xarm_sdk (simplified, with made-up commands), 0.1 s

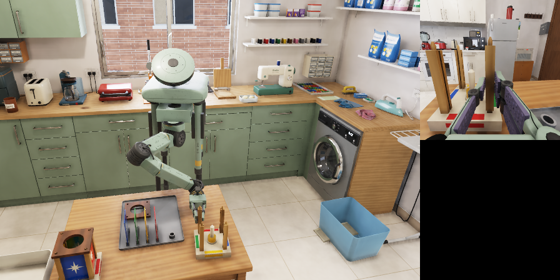R 759 190 860, 99 14 0, 14 -99 0, 17. Base. Camera 1873 257 1803, -90 -2 -43, -3 100 2
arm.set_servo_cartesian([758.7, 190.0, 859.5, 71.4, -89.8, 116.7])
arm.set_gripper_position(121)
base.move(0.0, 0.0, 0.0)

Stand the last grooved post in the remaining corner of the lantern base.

arm.set_servo_cartesian([758.7, 190.0, 853.5, 87.5, -89.8, 100.5])
arm.set_gripper_position(3)
